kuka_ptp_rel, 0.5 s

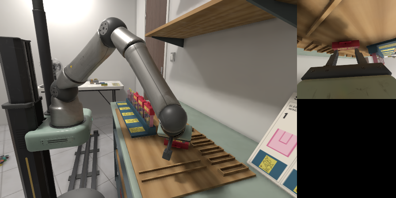R joints 40 46 -15 93 58 76 38, 486 -297 61, 40 62 -67, -84 55 1, 53. Torso joints 461. Base. Camera 221 -783 364, 28 93 -26, 96 -28 3

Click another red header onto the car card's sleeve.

PTP_REL {A1 0.19, A2 1.61, A3 0.44, A4 0.01, A5 0.86, A6 -1.47, A7 -1.20}
